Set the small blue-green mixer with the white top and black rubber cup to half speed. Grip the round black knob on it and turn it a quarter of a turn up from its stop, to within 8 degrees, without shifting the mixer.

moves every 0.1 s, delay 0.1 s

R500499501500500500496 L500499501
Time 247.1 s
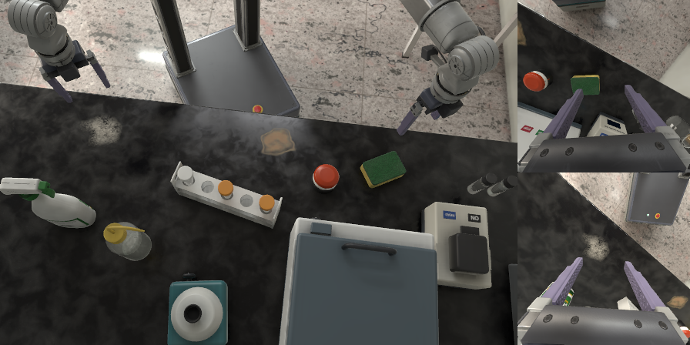C570 R403707379500600500591500542080e411645403 L593707359500600500590500543080e582645381

R506499497499499500500 L502499499499500499500
R515499490498498500492 L504499496497500498500
R527499482496496501500 L507499493494499497500
R536498476494495501488 L510498491492499497500
R544498473493494501500 L512497490490499496500
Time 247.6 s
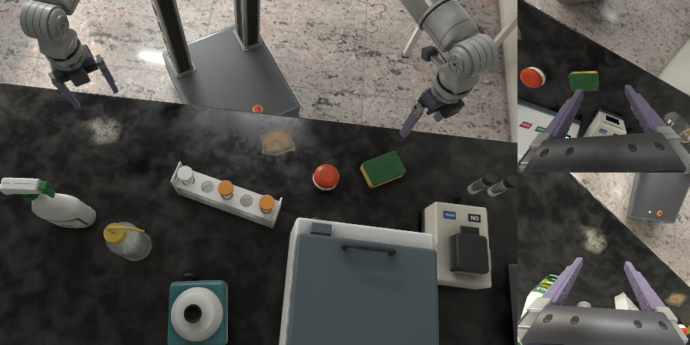C570 R415707371499600494588504547069e418645400 L596707356504600492590500544080e583645383

R547497472492495501491 L513496489489500495500
R550497471492495501500 L513495489489499495500
R550497471492495501496 L513494489489499495500
R550496471492496501500 L513493489489499495500
R550496472492496501496 L513492490489499494500
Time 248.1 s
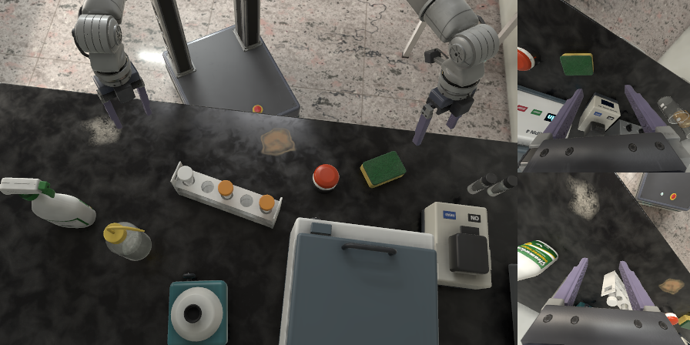C570 R437706358497598482584512553060e438645394 L602705350512596475589500545080e583645388

R549495472492497500500 L513491491490499494500
R549494470492498500496 L513489492489499494500
R547493468491500501500 L513488493489499495500
R546493466491501502496 L513487494489499495500
R542492462491503502500 L512487494489499494500
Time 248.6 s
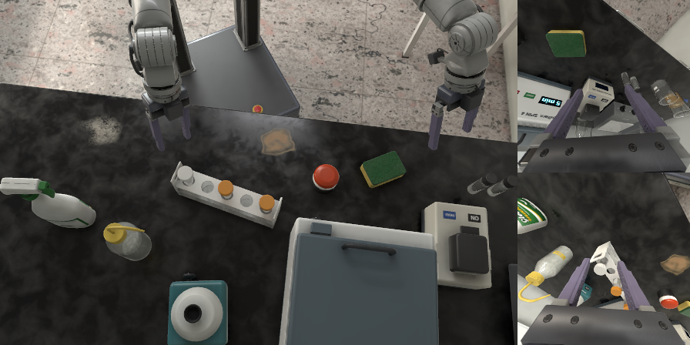C570 R461704342495595469583521552048e458645387 L608700346521589459589500546080e583645394

R538492458491504502496 L512486494489499494500
R531491453490506503500 L512485496490498494500
R523489450490508504496 L512484497490498494500
R513488447490510505500 L512483499489499494500
R504487444490512505500 L512481500489499494500
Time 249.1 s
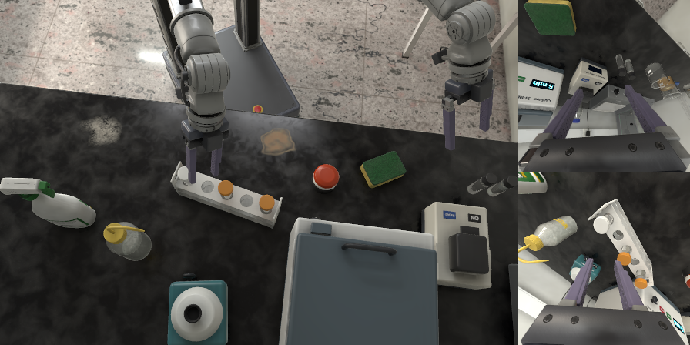C570 R475700316483587454586535536040e476645371 L615693344531576443588500548080e583645400

R495487445491513506500 L512481501489499494500
R487486445491513506500 L511481502490498494500
R480486448492513506500 L511480504490498494500
R475486452492512506500 L510480506490498495500
R475487461493511505500 L508482507491499495500
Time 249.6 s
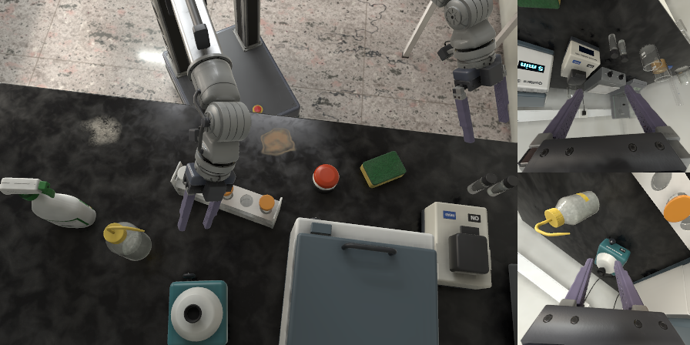C570 R467694290464578448587547511040e482645348 L621684345540562433586500551080e583645408

R479489470494509504500 L506485506493499496500
R485492482496506503500 L504489505496499497500
R493495492
hold
L500498500500500500500
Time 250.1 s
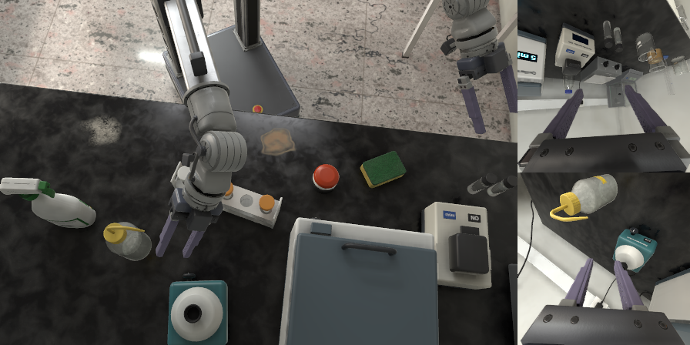C570 R462691283458574448586551503040e481645340 L622681347542557430586500552080e583645412

hold
hold
L499499501
hold
L499498502
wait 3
R499499501 L500499501
R499502501e499503500 L500502501e501503500
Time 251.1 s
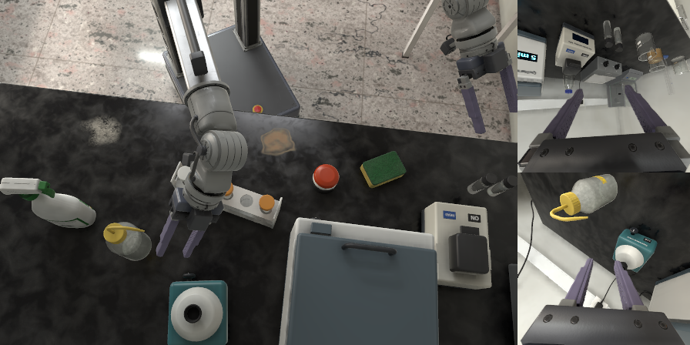C570 R462691283458574448586551503040e481645340 L622681347542557430586500552080e582645412

R499508501e500509500 L500507501e501509500
R500514501e500516500 L500514500e500516500
R500520501e500520500 L500520500e500520500
R500525501e499523499 L500525501e501523499
R500530501e498524497 L499530501e501524498
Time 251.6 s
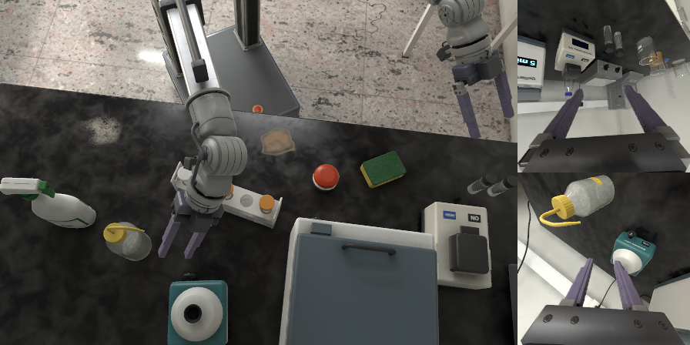C570 R462699283458574448586550503040e481652340 L622689347542558430586500552080e583652412

R500530501e498525497 L499529501e501525498
R500527500e499524498 L499526500e501524499
R500527501e500524499 L500526501e501524500
R500526501e500524500 L500525501498500499500e501524500
R500526501e500524500 L500525501e501524500
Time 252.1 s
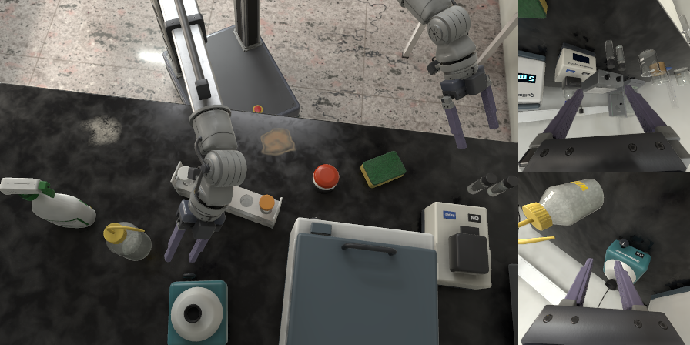C570 R462714283459575449587549503040e481665340 L622703347542559431586500552080e583665412

R500527501e499524499 L500526501e501524500
R500526501e500524500 L500526501e500524500
R499526501e499524500 L500526501e500524500
R500526501e499524499 L500525501e500524500
R500527501e499524499 L499526501e500524500
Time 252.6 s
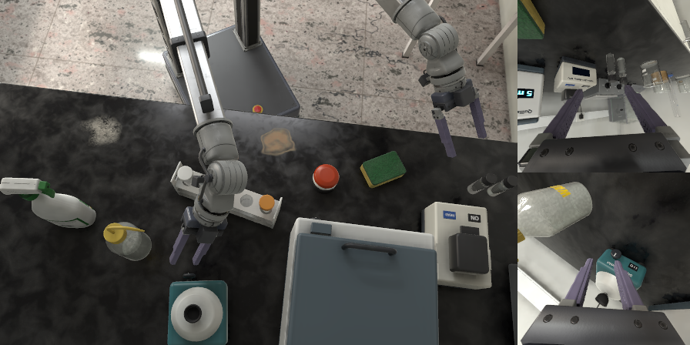C570 R462726283459575449587549503040e481677340 L622716347542559431586500552080e583677412

R500526500e500524499 L499526501e500524500
R500526500e500524499 L500525500e500524499
R500524501e500524501 L500523500e500524500
R500520501e501524503 L500519501e499524502
R500513501e501517502 L499513501e499517502
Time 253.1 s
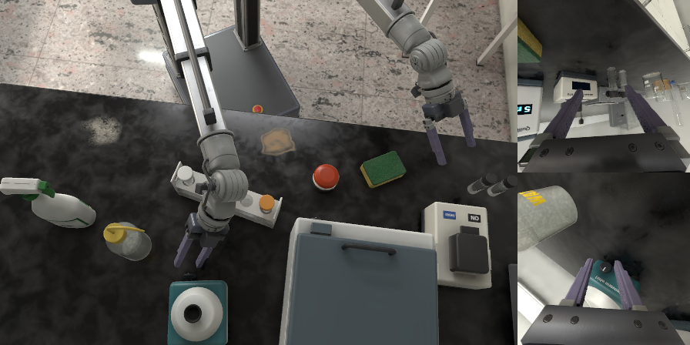C570 R462738283458574448586550503040e481690340 L622727347542557430586500552080e583690412

hold
hold
L500498501
hold
hold
R499499497
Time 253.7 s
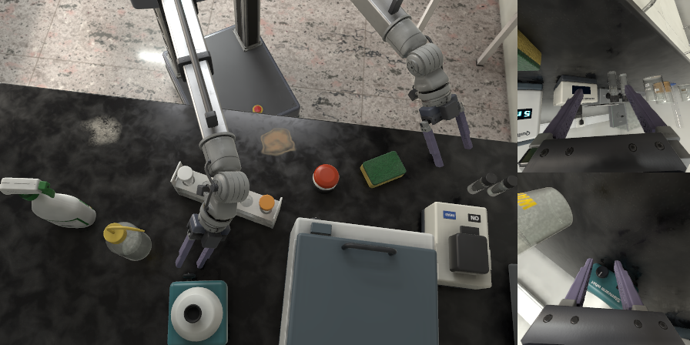C570 R462738283458574448586551503040e481692340 L622728347542557430586500552080e582692412

R498499493
R499499489501500501500
R500499487501500501481
R500499488
R499499491
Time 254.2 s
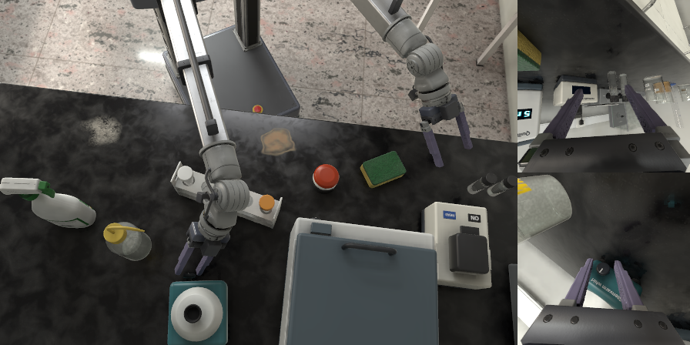C570 R462739278457574448586551503040e482692335 L622728347542557430586500552080e582692412

R500498496
R500498499
R500498500500500500468
hold
hold
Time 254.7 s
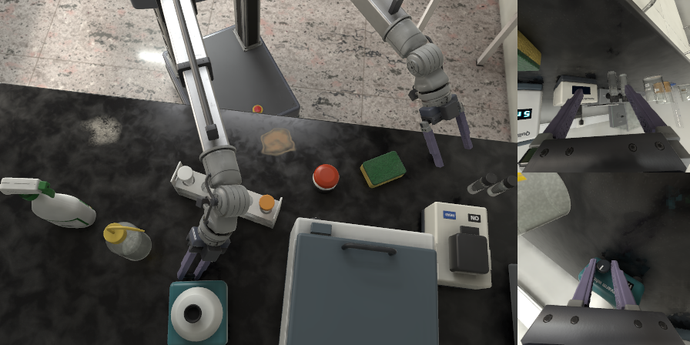C570 R462739277457574449586551503027e482692333 L622728347542557430586500552080e583692412

R499498500497499496500
R500498500494497492500
R500498500491496487500
R500498500491496484500
R500498500492497483500
R500498500493499482500
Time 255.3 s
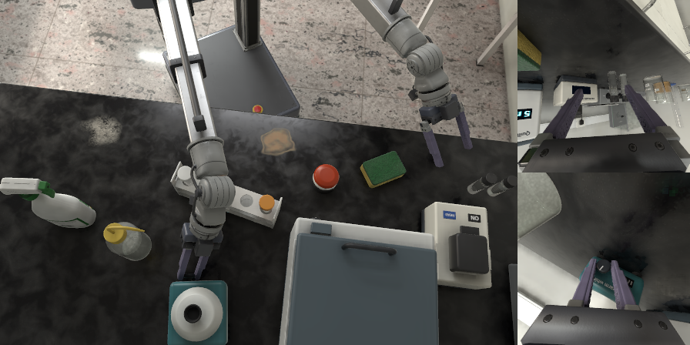C570 R462739276475575438594535504027e471692340 L622728347542557430586500552080e582692412

R500498500495500481500
R500498500496500481500
R500498500497501480500
R500498500499501480500
R500498501501501481500
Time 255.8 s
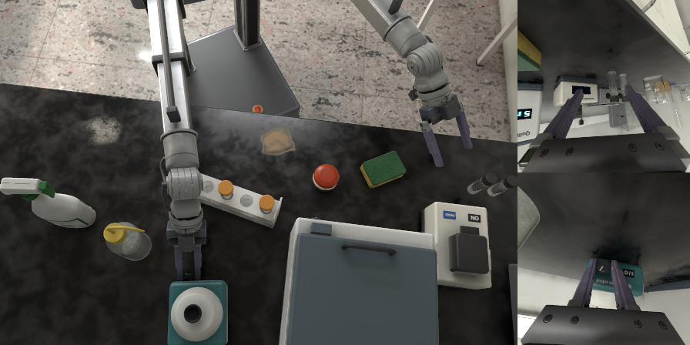C570 R463739276504575434600499505027e457692343 L622728347542557430586500552080e583692412

R500498501502501482500
R500498501503501484500
R500498501503500486510
R500498501502500491507
hold
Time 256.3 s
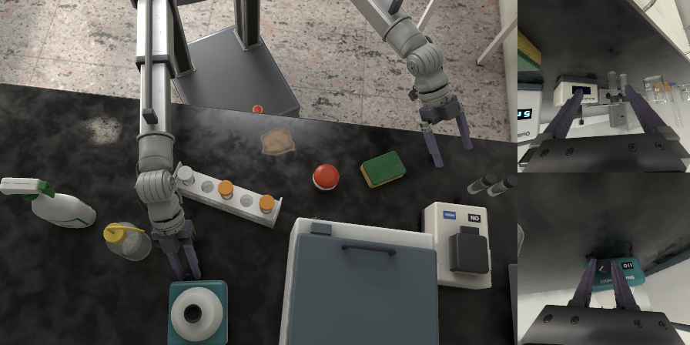C570 R463739276523574437596473504031e447692341 L622728347542557430586500552080e583692412

hold
hold
hold
R500499500498501505505
R499499500497501511500
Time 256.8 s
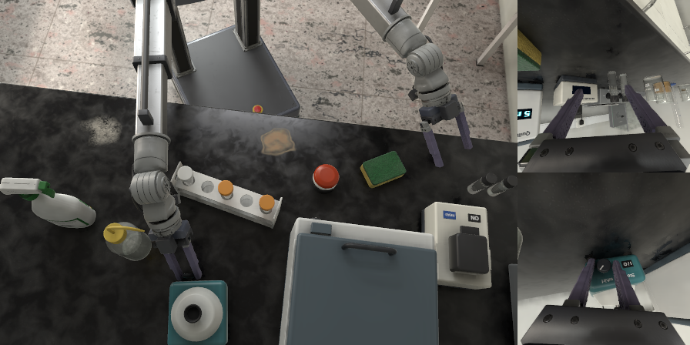C570 R463739276520574436597477504034e448692341 L622728347542557430586500552080e582692412

R499499501496501516500
R499499501497500518500
R499499501498500519500
R499498500499500520500
R499498500500501520500
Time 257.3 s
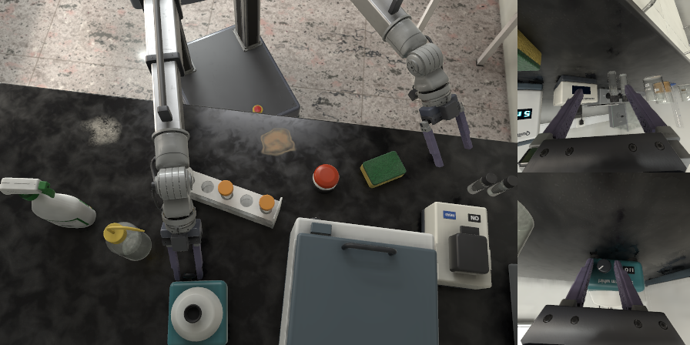C570 R463739276499574433600505504039e460692343 L622728347542557430586500552080e582692412

R499498501502501520500
R498499501504501520500
R499499501505502519500
R498499501507503518500
R499499501508504517482
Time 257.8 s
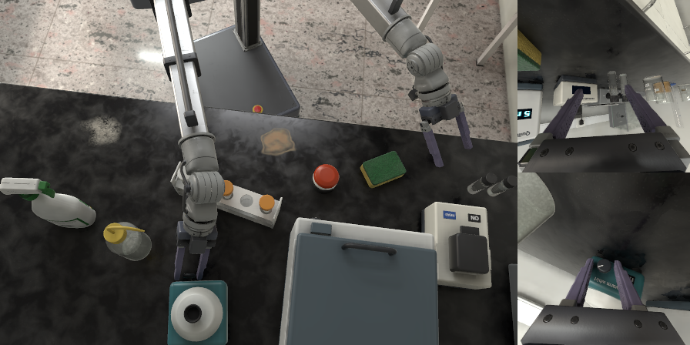C570 R462739276470574440592540503039e474692339 L622728347542557430586500552080e582692412

R498499501508504515500
R500499501508504512500
R499499502505503507500
hold
hold
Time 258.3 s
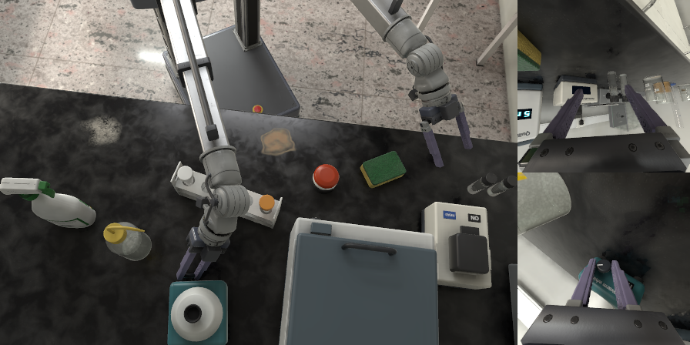C570 R462739276457574449585552503028e482692333 L622728347542557430586500552080e582692412

R499498501500500500490
R499498501500500500490
R499498501499500499490
R499498501497499496500
R500498501494497492500
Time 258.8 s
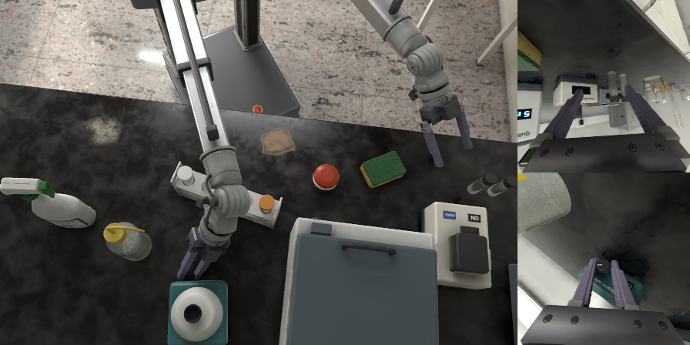C570 R462739276458574448586550503027e481692334 L622728347542557430586500552080e582692412

R500499501492496488500
R500498500491496485500
R500498501492497484500
R500498501493498483500
R500498501495498482500
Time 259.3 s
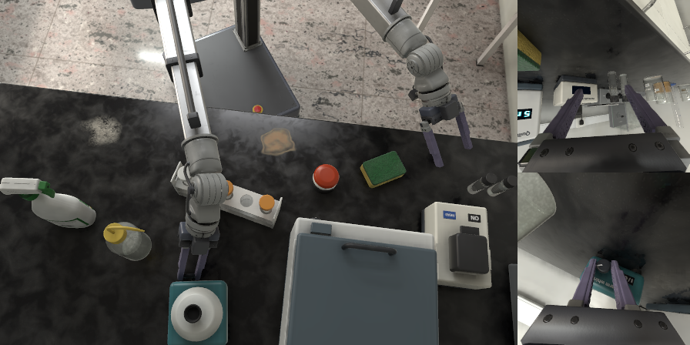C570 R462739276480575436596528503027e470692341 L622728347542557430586500552080e582692412

R500498501496499482500
R500498501497499482500
R500498501498500482500
R500498501500500482500
R500498501501500482500
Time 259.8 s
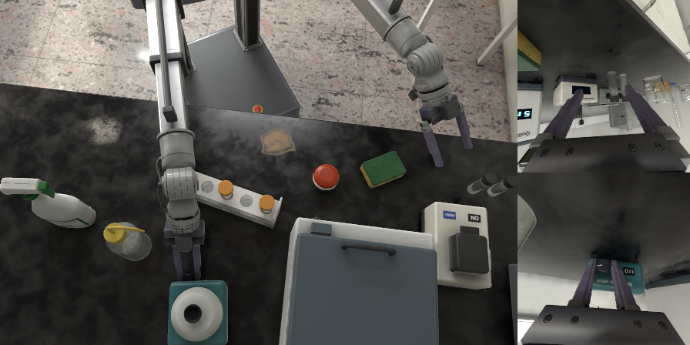C570 R463739276506575434600495503027e457692343 L622728347542557430586500552080e583692412

R500498501502500484500
R500498501502500487500
R500498501502500492500
hold
R499498501500500499500
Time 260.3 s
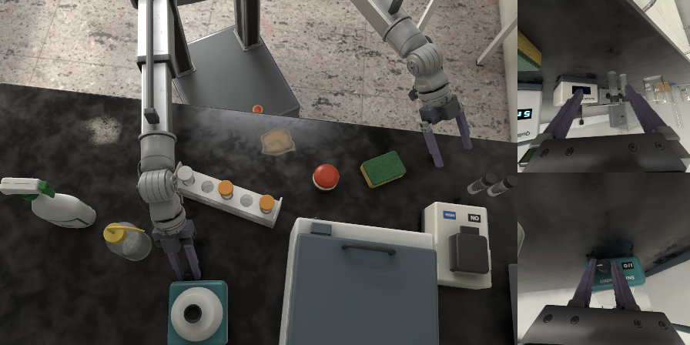C570 R463739276518574436598479504027e450692342 L622728347542557430586500552080e582692412

hold
hold
R499498501500500500527
hold
hold
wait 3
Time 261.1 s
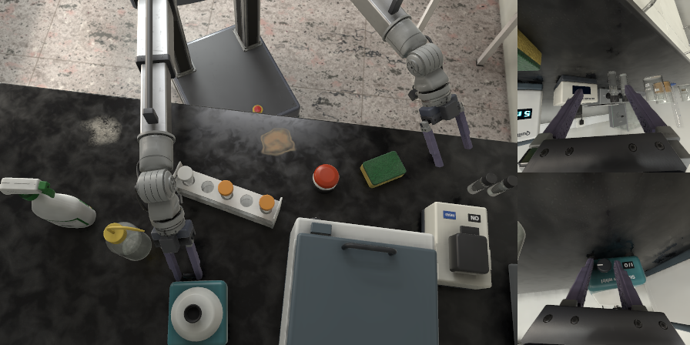C570 R463739276518574436598479504052e450692342 L622728347542557430586500552080e582692412

hold
hold
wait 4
R500498502
hold
hold
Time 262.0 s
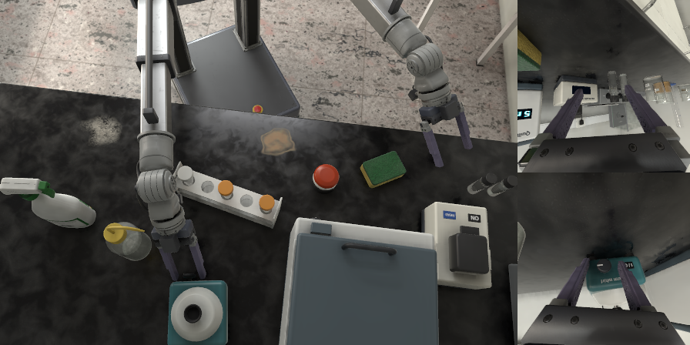C570 R463739277518574436598479504054e450692342 L622728347542557430586500552080e582692412

hold
R500498500 L500498501
R500494500e500496500 L500494501e500496500
R500487501e500488500 L500487501e500488500
R500478501e500480501 L500478501e500480500
R500471501e500476503 L500472501e499476501
R500466501e499475504 L500467501e499475502
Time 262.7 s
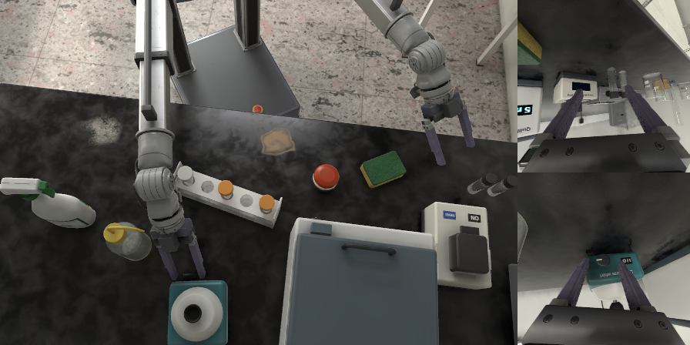C570 R463732276518574435598479504054e450685342 L622721347542557430586500552080e582685412

R500468501500500500500e499476504 L500469500e499476502
R500470501e500476502 L500471501e499476501
R500472500e500476500 L500472500e500476500
R500471501e500476500 L500471501e500476501
R500473501e500476499 L500473501e500476500
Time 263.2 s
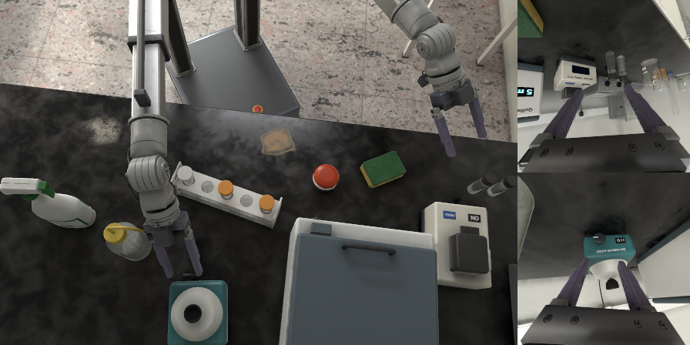C570 R463720276519573434598479504054e449673343 L622709347543556429586500552080e582673413

R500479501e501478497 L499480501e501478498
R500488500e501487497 L500489500e501487498
L500496500
hold
R500499501
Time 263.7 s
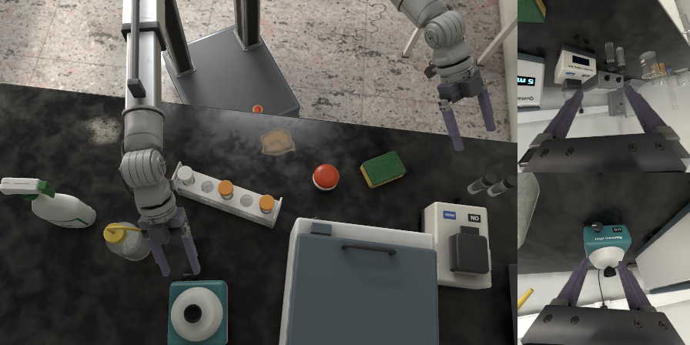C570 R463714276518574436598479504054e450667342 L622703347542557430586500552080e583667412

hold
hold
hold
hold
hold
